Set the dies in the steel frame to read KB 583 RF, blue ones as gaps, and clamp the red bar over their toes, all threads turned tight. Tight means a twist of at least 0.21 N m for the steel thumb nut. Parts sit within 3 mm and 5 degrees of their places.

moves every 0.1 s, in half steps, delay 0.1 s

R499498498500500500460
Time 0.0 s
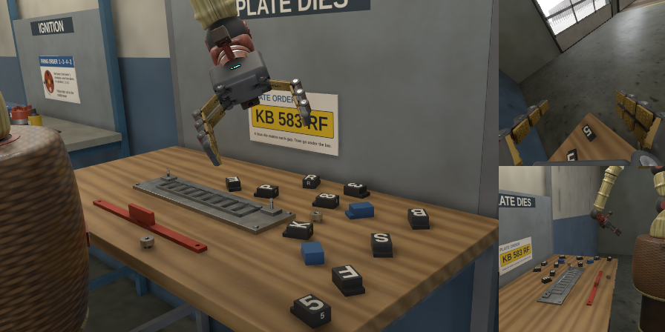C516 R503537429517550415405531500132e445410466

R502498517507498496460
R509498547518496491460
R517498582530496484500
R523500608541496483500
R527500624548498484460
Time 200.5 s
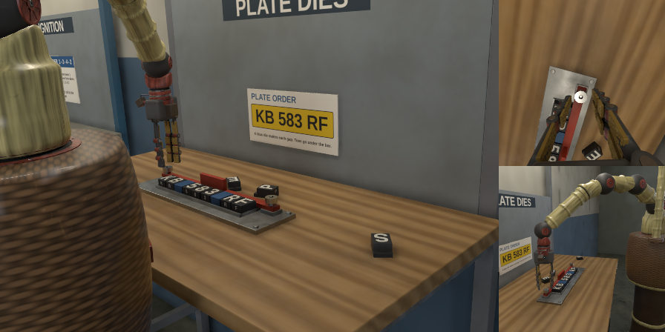C516 R435587611500600500550500587044e426460522

hold
R501496493
hold
hold
hold
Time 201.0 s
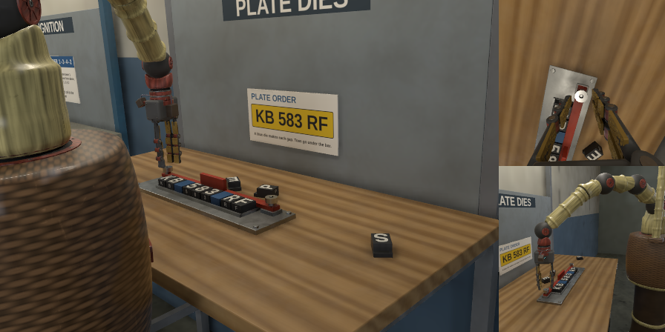C516 R435587610500600500550500587044e426459522

R501504493500518500495
R502514487500532500500
R504520486500528500500
R502518492500516500500
R500510496
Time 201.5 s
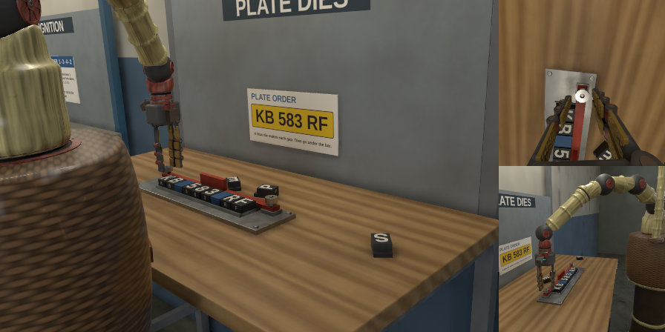C516 R436591609500600500563500577044e427461522

R498504496
hold
hold
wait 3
R499496498
R497496499
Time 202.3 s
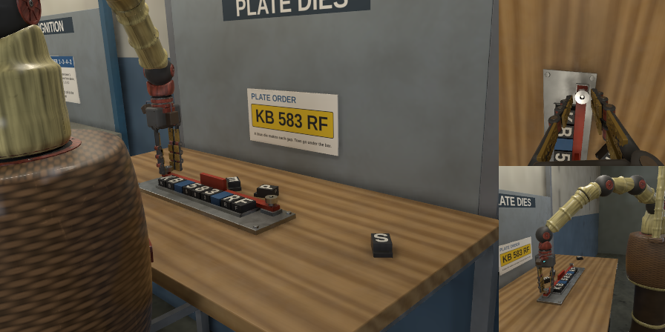C516 R436593609500600500565500576039e427462522

hold
Re497526499
hold
hold
R499494498500502500500
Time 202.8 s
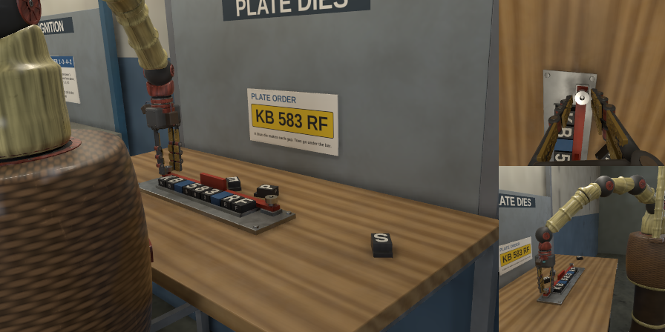C516 R436593609500600500565500576039e427463522

R497496499500504500480
hold
hold
hold
hold
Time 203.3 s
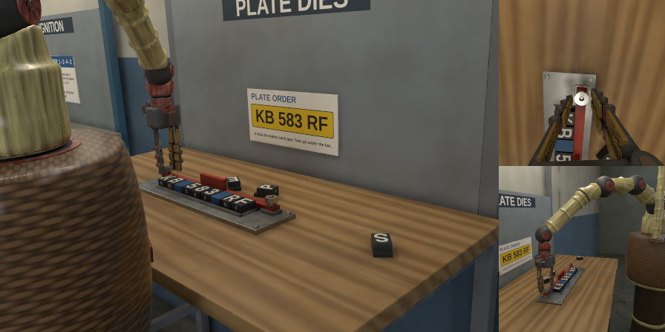C516 R436593609500600500566500575039e427463522

hold
hold
hold
hold
hold
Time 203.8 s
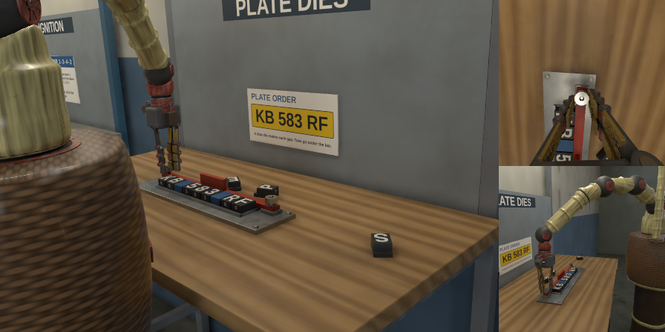C516 R436593609500600500566500575028e427463522

R498494496500504500500
R497494495500522500500
R497494495502542499500
R497494495502536499500
hold
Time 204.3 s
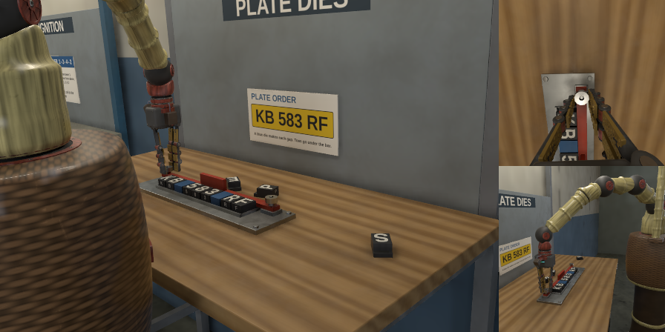C516 R436593609500600500575500566028e427463522

R496494497500508500500
hold
hold
R496494497500514500500
R496494497500524500500
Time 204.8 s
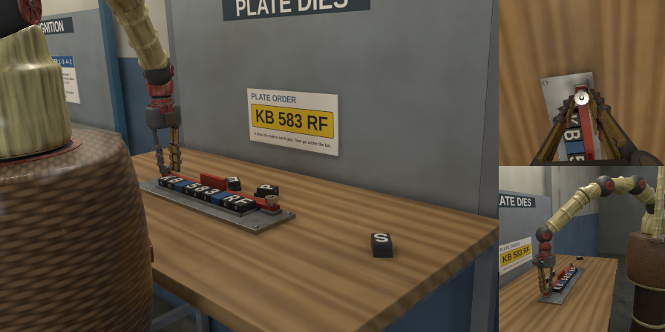C516 R436593609500600500580500561028e427463522

R496494497502520499500
hold
hold
R496494500502504499515
hold
hold
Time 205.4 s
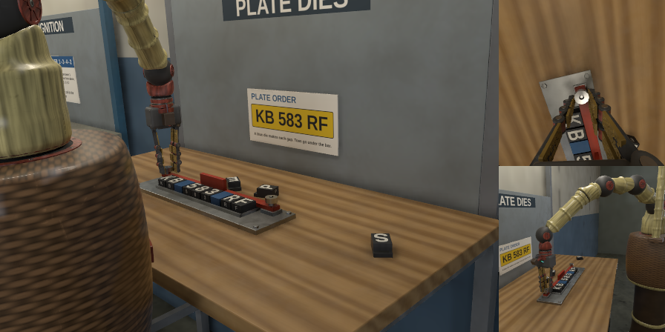C516 R436593608500600500585500552028e427463522

hold
hold
hold
R500490496
R502466495504496500500
